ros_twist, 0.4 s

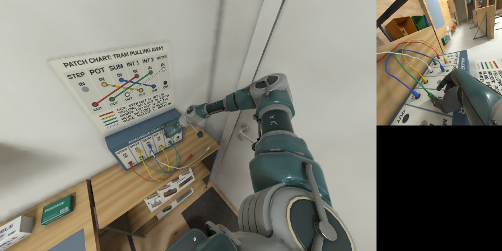R 567 -206 164, 52 3 -85, -5 100 0, 9, tips 15 30 124, 15 63 125, 7 43 74, -10 40 66, -22 39 60. Base. Camera 105 -30 736, 59 -38 -71, -54 -84 0

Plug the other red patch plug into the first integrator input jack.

twist: {linear: {x: -0.014, y: -0.009, z: 0.002}, angular: {x: -0.01, y: -0.01, z: -0.20}}
gripper: {position: 0.009}
thumb: {thumb_x: 0.000, thumb_y: 0.000, thumb_z: 0.000}
index: {index_x: 0.000, index_y: 0.000, index_z: 0.000}
middle: {middle_x: 0.000, middle_y: 0.000, middle_z: 0.000}
ring: {ring_x: 0.000, ring_y: 0.000, ring_z: 0.000}
little: {little_x: 0.000, little_y: 0.000, little_z: 0.000}
cmd_vel: {linear: {x: 0.000, y: 0.000}, angular: {z: 0.000}}
